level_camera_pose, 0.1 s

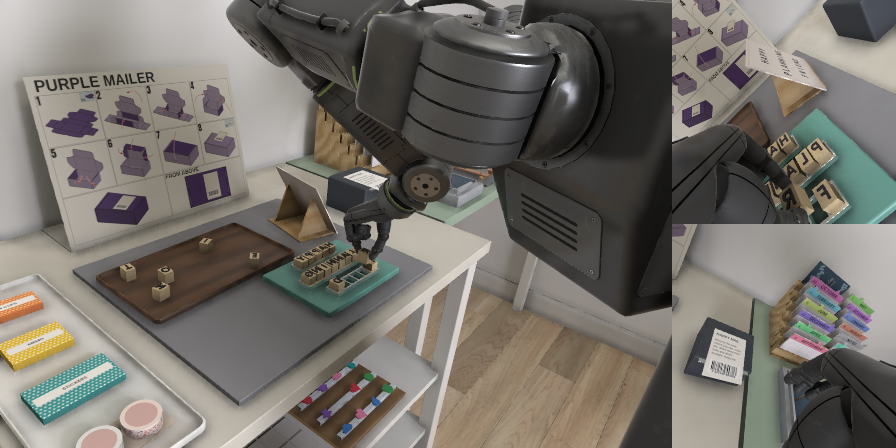R 252 224 964, 0 100 0, -37 0 93, 81, tips 13 -10 103, 18 89 104, 3 90 105, -11 90 102, -24 88 86. L 86 405 749, 0 100 0, 77 0 -63, 8, tips 13 -25 104, 13 -52 105, 6 -38 53, -9 -36 47, -18 -35 43. Base. Camera 1275, 4 43 90, 100 -9 0
R563556491500600500463500593081t500500500i500500500m500500500r500500500l500500500 L522601437500600500577500437008t500500500i500500500m500500500r500500500l500500500 B500500500

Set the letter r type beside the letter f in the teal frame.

L522602437499600500578500437000t501489497i501510497m500501501
